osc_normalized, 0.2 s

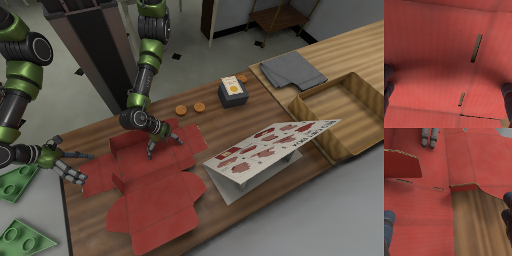R 390 -200 103, 47 67 -57, 79 -4 61, 126, tips 0 -75 146, 12 74 147, -12 74 147. L 411 90 18, 24 -3 -97, 1 100 -2, 126, tips 0 76 145, 12 -74 147, -12 -74 147. Base. Camera 700 57 736, -41 23 -88, 43 90 3

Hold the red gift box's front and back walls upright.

[0.012, -0.006, -0.011, 0.113, 0.039, -0.103, -1.00, 0.000, 0.000, 0.000, 0.000, 0.000, 0.000, 0.000, 0.000, 0.000, 0.000, 0.000, 0.000, 0.000, 0.000, 0.000, -0.88, 0.000, 0.000, 0.000, 0.000, 0.000, 0.000, 0.000, 0.000, 0.000, 0.000, 0.000, 0.000]
